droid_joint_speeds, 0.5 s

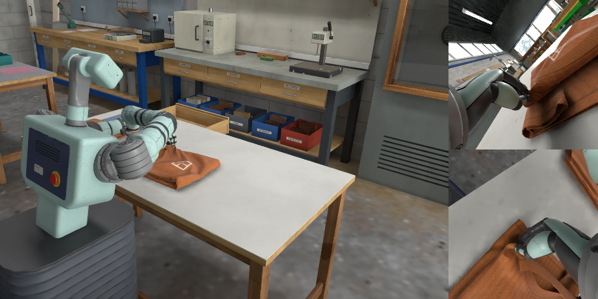R joints 111 0 -85 59 126 -90 16, 439 167 839, 1 -55 -84, -1 84 -55, 0, tips 15 35 103, 18 46 105, 7 45 104. L joints 67 37 -22 42 142 -90 -57, 667 175 840, 11 -54 -83, -16 82 -55, 0, tips 14 -37 102, 18 -48 105, 4 -49 105. Torso joints 162. Base. Camera -546 -1060 1575, 73 55 -40, 61 -79 3

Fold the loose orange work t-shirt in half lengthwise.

[-0.01, -0.04, 0.01, -0.06, -0.01, 0.03, 0.01, 1.00, -0.003, -0.008, 0.008, 0.000, 0.005, 0.003, 0.000, 0.003, 0.001, -0.02, 0.01, 0.03, -0.02, 0.03, -0.02, -0.02, 1.00, -0.002, 0.008, 0.008, 0.000, -0.005, 0.003, 0.000, -0.002, 0.002, 0.000, 0.000, 0.000, 0.000]
